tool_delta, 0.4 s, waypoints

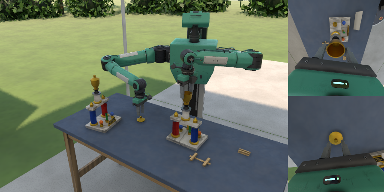R -47 806 1491, 0 100 0, -56 -1 -83, 34. L 219 558 1230, 1 100 0, 76 -1 65, 64. Base. Camera 869, -1 42 91, 100 3 0

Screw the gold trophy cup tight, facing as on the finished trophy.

R500499499 L500500499500501397500 B500500500
